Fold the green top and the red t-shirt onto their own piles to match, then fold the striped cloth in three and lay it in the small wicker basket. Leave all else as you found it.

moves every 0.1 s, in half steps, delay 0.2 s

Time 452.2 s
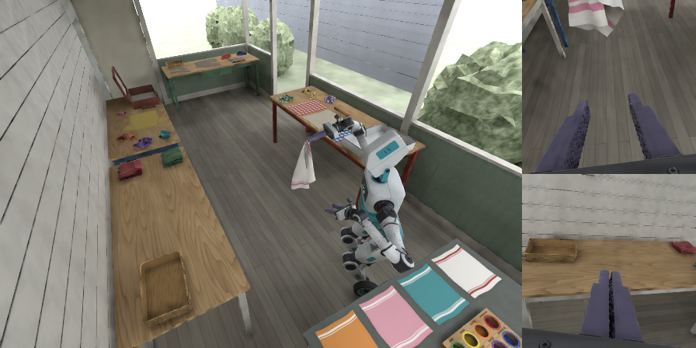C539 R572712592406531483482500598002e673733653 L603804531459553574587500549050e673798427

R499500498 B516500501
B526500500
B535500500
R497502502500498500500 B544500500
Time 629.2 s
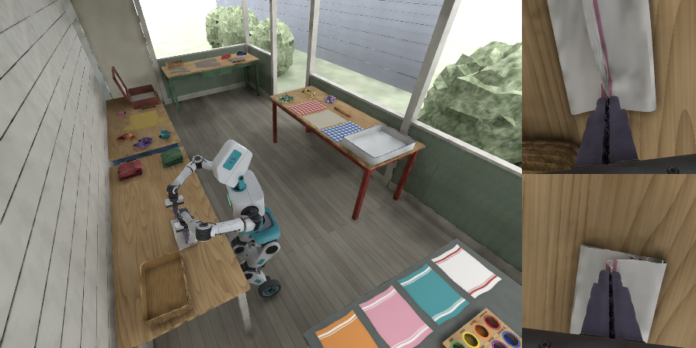C539 R331856573489599492588513546002e373782645 L362858519487599496588513546003e416771465

R541470524505500492500 L536478520503500493500
R541472522505500492500 L537480517503500493500
R540474523505500492500 L534482517503500493500
R533484520503500493500 L528488515503500493500
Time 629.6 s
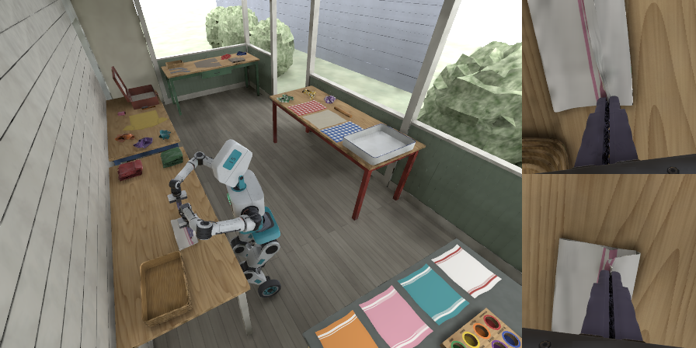C539 R340849578494600495588507547002e376778649 L370852523493600498588507546003e418767465

R528494515503500493500 L524496513503500493500
R524500513505500492500 L522500510502500492500
R521500511 L520500509503500493500
R514500508502500496500 L511500507502500496500
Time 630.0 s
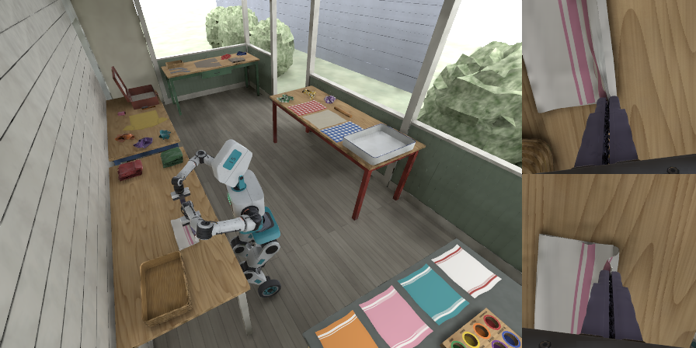C539 R346847581499600497588503547002e378778652 L375851526496600500588503546003e418767465

hold
hold
hold
hold
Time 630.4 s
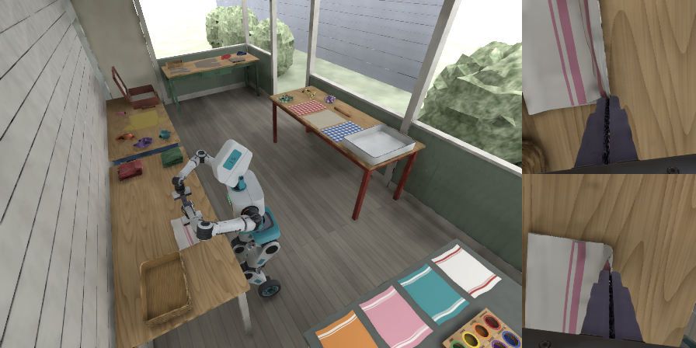C539 R349847582501600498588500547002e378778652 L377851527499600501588500547003e418767464

hold
hold
R488504496502500499500 L490506495501500497500
R477510489502500496500 L481510488502500496500
R472514485502500496500 L476512484502500496500
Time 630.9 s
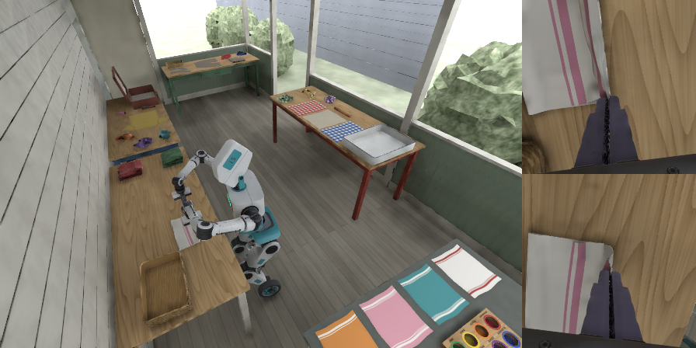C539 R348847582501600498588500547002e378778652 L377851527499600502589500547003e418767464

R473512486502500496500 L474510485502500496500e495508503
R476512487503500498500 L476510487502500496500
R476514487502500496500 L476512487501500497500
R473518486502500496500 L477516486501500494500
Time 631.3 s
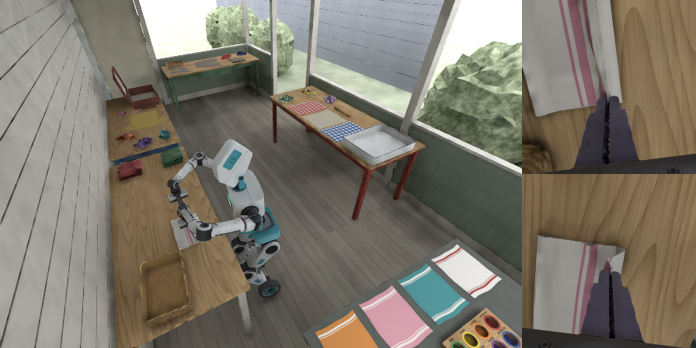C539 R342850579505600500588496547002e374779645 L371853524503600504588496546003e417771465

R470522486502500496500 L476518487501500494500
R470526486504500495500 L476520487502500496500
R472526485504500495500 L477522486502500496500
R472526485502500496500 L477520486501500494500
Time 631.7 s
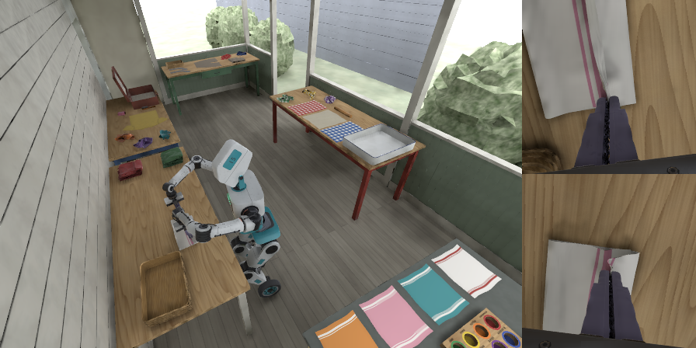C539 R336855575509600502588491546002e371782637 L366857521507600505588492546003e415775466

R470526486502500496500 L476520487501500494500
R474524488502500496500 L478518488502500496500
R478520488503500498500 L482516490502500496500
R480518491503500498500 L485514491502500496500
